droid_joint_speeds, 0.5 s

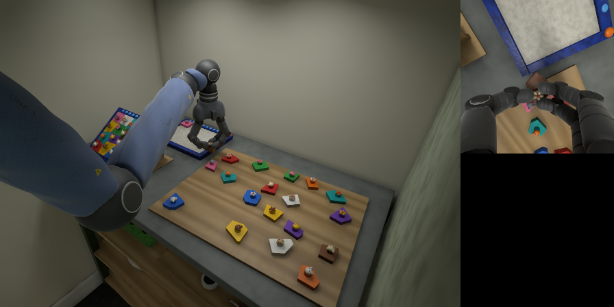R joints 20 15 -5 86 46 -111 7, 773 -421 65, 0 -1 -100, 63 -78 0, 4, tips 0 -17 158, 15 10 160, -15 9 160. Torso joints 925. Base. Camera -20 -671 563, 82 18 -54, 23 -97 2

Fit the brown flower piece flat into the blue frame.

[0.34, 0.00, -0.23, -0.49, 0.64, 0.03, 1.13, 1.00, 0.000, 0.000, 0.000, 0.000, 0.000, 0.000, 0.000, 0.000, 0.000, -0.001, 0.000, 0.000, 0.000]
